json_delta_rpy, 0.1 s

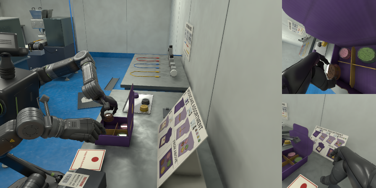R 562 -289 211, 18 49 -85, 93 19 31, 48, tips 15 4 125, 15 90 126, 6 44 74, -10 41 66, -21 39 60. L 535 47 98, -20 19 -96, -68 -73 0, 33, tips 15 -14 124, 15 -78 125, 6 -45 64, -10 -42 57, -22 -41 52. Base. Camera 782 -867 656, -7 91 -42, 100 9 2

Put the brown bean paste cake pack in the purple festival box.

{"left": {"grip": 0.18}}
